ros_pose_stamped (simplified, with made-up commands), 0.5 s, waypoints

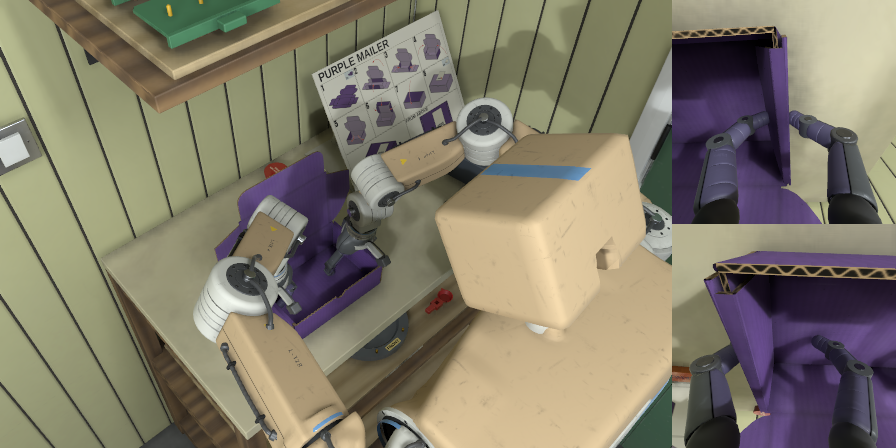R 487 -122 20, 28 -3 -96, 3 100 -2, 62, tips 0 -38 146, 0 40 147. L 487 83 33, 14 -2 -99, 3 100 -1, 18, tips 0 11 142, 0 -23 144. Base. Camera -123 451 1053, 50 -45 -74, -67 -75 0
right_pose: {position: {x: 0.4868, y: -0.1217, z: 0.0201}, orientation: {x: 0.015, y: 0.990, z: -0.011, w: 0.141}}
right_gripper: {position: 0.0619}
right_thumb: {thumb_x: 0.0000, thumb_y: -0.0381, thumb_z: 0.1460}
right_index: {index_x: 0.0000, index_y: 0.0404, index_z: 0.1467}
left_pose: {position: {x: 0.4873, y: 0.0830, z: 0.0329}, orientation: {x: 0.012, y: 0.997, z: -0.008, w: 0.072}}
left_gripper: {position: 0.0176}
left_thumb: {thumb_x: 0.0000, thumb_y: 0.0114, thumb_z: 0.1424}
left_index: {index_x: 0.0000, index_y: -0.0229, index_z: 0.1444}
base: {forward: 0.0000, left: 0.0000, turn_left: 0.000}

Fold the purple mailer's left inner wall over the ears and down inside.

right_pose: {position: {x: 0.4859, y: -0.1235, z: 0.0122}, orientation: {x: 0.013, y: 0.990, z: -0.023, w: 0.139}}
right_gripper: {position: 0.0632}
right_thumb: {thumb_x: 0.0000, thumb_y: -0.0378, thumb_z: 0.1461}
right_index: {index_x: 0.0000, index_y: 0.0413, index_z: 0.1488}
left_pose: {position: {x: 0.4864, y: 0.0835, z: 0.0375}, orientation: {x: 0.011, y: 0.997, z: -0.002, w: 0.071}}
left_gripper: {position: 0.0018}
left_thumb: {thumb_x: 0.0000, thumb_y: 0.0007, thumb_z: 0.1372}
left_index: {index_x: 0.0000, index_y: 0.0049, index_z: 0.1341}
base: {forward: -0.0001, left: 0.0000, turn_left: 0.000}
